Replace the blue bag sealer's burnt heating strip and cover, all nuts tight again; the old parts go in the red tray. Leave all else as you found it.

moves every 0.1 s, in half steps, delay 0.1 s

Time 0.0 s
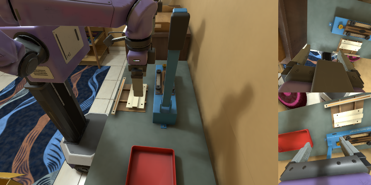C542 R499577341500600500511500599094e424509307 L515568440500600500488500401094e450498492

hold
R500496500 L500496500
R500484500e500484500 L500484500e500484500
R500468500e500468500 L500468500e500466500
R500450500e500452500 L500450500e500452500
R498438500e498446502 L498438500e498446498
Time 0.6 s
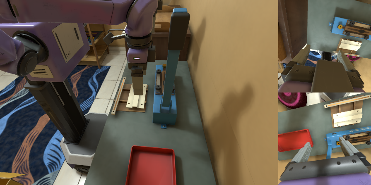C542 R499574341500600500511500599094e424504307 L515564440500600500488500401094e450494492

R498436500e497444503 L498436500e498446498
R500442500e498446502 L500442500e498448498
R500450500e500450500 L500450500e500450500
R500452500e500450500 L500452500e500450500
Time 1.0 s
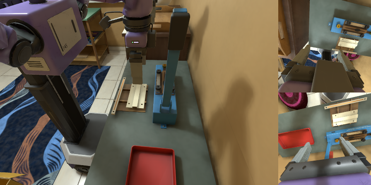C542 R499563341500600500511500599094e423495307 L514554440500600500488500401094e450484492

R500450500e500450500 L500450500e500450500
R500452500e500450500 L500452500e500450500
R500450500e500450500 L500450500e500450500
R500456500e502452498 L500456500e502452502
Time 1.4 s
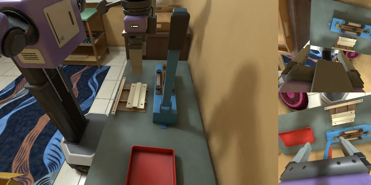C542 R499554341500600500511500599094e423486307 L515545440500600500488500401094e450475492

R500468500e503458497 L500468500e505456503
R500484500 L500484500
hold
hold
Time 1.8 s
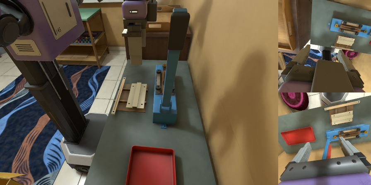C542 R499549341500600500511500599094e424480307 L515540440500600500488500401094e450470492

hold
hold
hold
B503500494
B509500479
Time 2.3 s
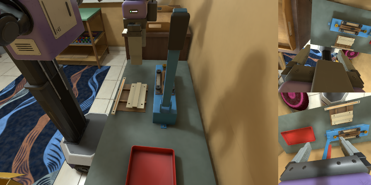C542 R499549341500600500511500599094e424480307 L515540440500600500488500401094e451470492

B517499460
R503502495 L505502495 B523499446
R504504491 L505502490 B526499439
B527498437
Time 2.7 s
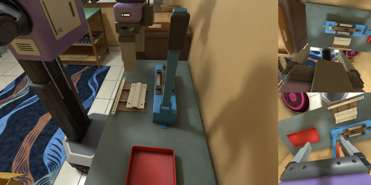C542 R496549326500600500523500597094e416480301 L524540423500600500476500403094e470470480

B525499441
B520499454
B513500471
R499496507 L498498508
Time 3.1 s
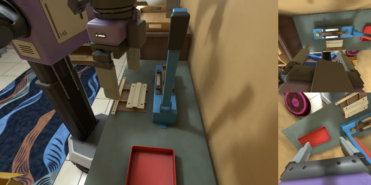C542 R490549307500600500539500592094e407481296 L533540398500600501461500408094e487470466

hold
hold
hold
hold
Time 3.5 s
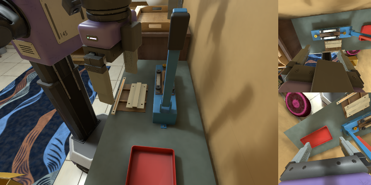C542 R490549307500600500539500592094e408480296 L533540398500600500460500408094e487470466

hold
hold
hold
R498502501500496500460 L499502503500504500460
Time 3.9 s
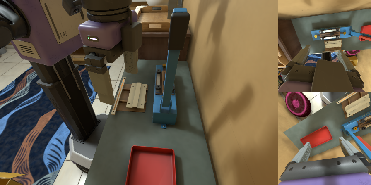C542 R490549307500600500539500592094e408480296 L533540398500600500460500408094e487470466

R495520491500472500460 L499518498500526500460
R493542479500444500460 L501538493500552500460
R488566466500414500482e490560450 L500558488500582500479
R485580458500394500500e487576445 L499572487500602500500
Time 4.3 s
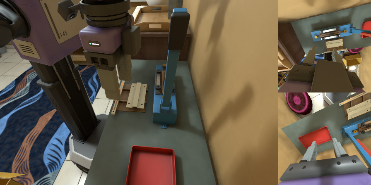C542 R489553305500600500519500598040e407486292 L533544397500600500443500418034e490473467

R483586454500384500500e486582446 L498580485500614500500
R482588455500380500500e485582453 L499582487500616500500
R482588455500378500500e482578460 L499580487500618500500
R482590455500378500500 L498582488500618500500
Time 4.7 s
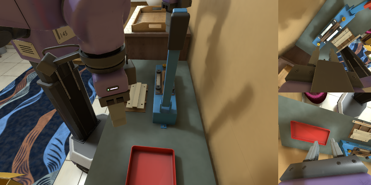C542 R486568297500600500451500587040e404500283 L533558395500600501404500472034e500483468

R482586455500382500500 L498580488500618500500e547570506
R484580459499390498500 L498582488498618501500e543572503
R486564467499410498500 L499582487498618501500e540574502
R489548476499432498500 L499582487497618499500e536572498
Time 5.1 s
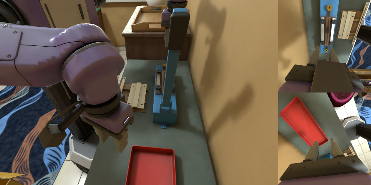C542 R483584289500600500406500535040e401511279 L533572392500600501410499543034e508496469

R495526487500460500500 L499580487499618498500e532572496
R497512495 L498580488499616498500e527570491
L498578488500612500500e523568492
L498574488500604500500e518564492
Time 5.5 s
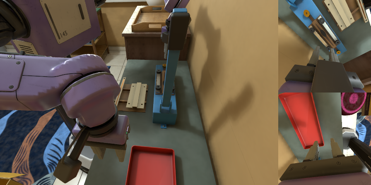C542 R482588287500600500401500512040e401513278 L532586390500600500460500592034e514508467

L499558489500586500500
L500542491499564498500
L500524496497536499500
hold
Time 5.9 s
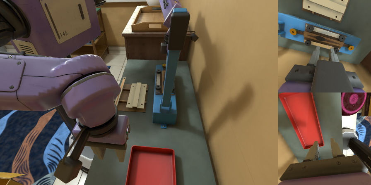C542 R482588287500600500401500512040e401513278 L532596388500600500509500600034e515516466

L500502500500504500500
hold
hold
hold
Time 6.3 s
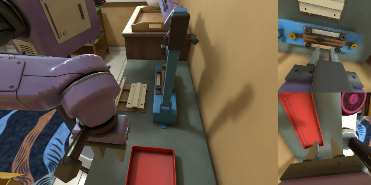C542 R482588287500600500401500512040e401513278 L532597388500600500513500599034e516516466

Le503526510
Le505550518
Le506568522
L501500502e504570519
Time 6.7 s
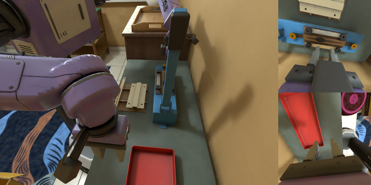C542 R482588287500600500401500512040e401513278 L532597388500600500513500599034e516523468

Re500504500 Le499568514
Le498562513
hold
hold
